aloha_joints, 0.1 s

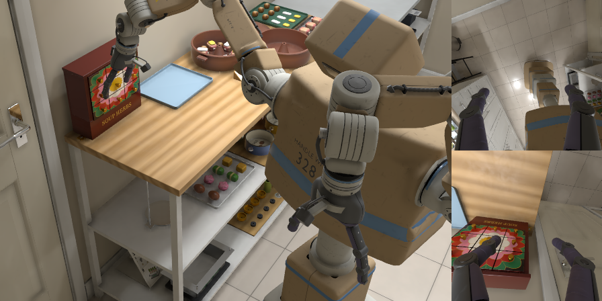R joints 16 130 -52 91 -47 23 63, 169 -752 243, 11 -28 -95, 93 36 0, 88, tips 0 -53 146, 0 52 147. L joints 162 -2 -146 76 -70 81 -127, 364 188 458, 0 0 -100, 0 -100 0, 126, tips 0 75 146, 0 -74 147. Torso joints 586. Base. Camera 927 516 1158, -55 -56 -62, -74 68 4
[2.821, -0.036, -2.555, 1.332, -1.222, 1.412, -2.217, 1.00, 0.000, 0.075, 0.146, 0.000, -0.074, 0.147, 0.280, 2.276, -0.912, 1.584, -0.816, 0.398, 1.091, 0.70, 0.000, -0.053, 0.146, 0.000, 0.052, 0.147, 0.586, 0.000, 0.000, 0.000]

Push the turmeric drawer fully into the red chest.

[2.820, -0.038, -2.554, 1.329, -1.221, 1.413, -2.216, 1.00, 0.000, 0.075, 0.146, 0.000, -0.074, 0.147, 0.336, 2.336, -0.890, 1.733, -0.881, 0.360, 1.226, 0.70, 0.000, -0.053, 0.146, 0.000, 0.052, 0.147, 0.586, 0.000, 0.000, 0.000]
